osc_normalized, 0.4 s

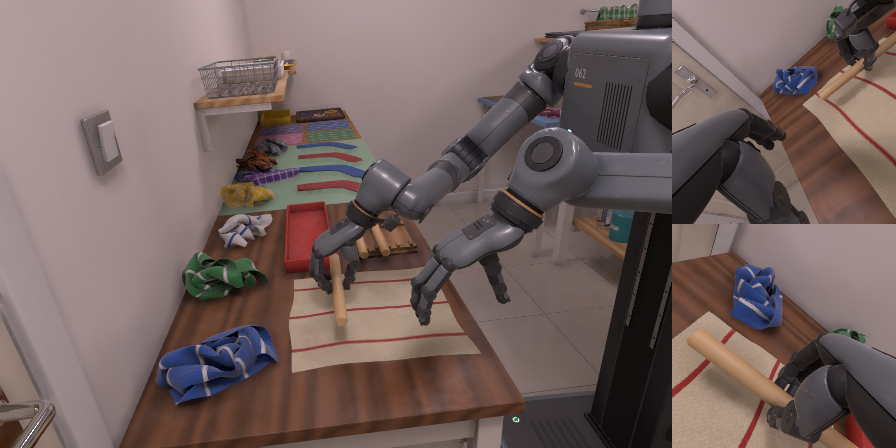R 629 43 866, -1 0 -100, 100 3 -1, 17, tips 17 30 123, 25 63 124, 6 63 124, -14 63 121. L 456 269 962, -1 1 -100, -100 1 1, 96, tips 17 13 122, 29 -106 123, 6 -107 125, -18 -107 121. Base. Camera 632 783 1325, -1 -91 -41, -100 5 -8

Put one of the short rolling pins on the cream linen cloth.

[0.029, 0.044, -0.134, 0.000, 0.000, 0.000, 0.96, 0.000, 0.000, 0.000, 0.000, 0.000, 0.000, 0.000, 0.000, 0.000, 0.000, 0.000, 0.000, 0.000, 0.000, 0.000, 0.000, 0.000, 0.000, -1.00, 0.000, 0.000, 0.000, 0.000, 0.000, 0.000, 0.000, 0.000, 0.000, 0.000, 0.000, 0.000, 0.000, 0.000, 0.000]
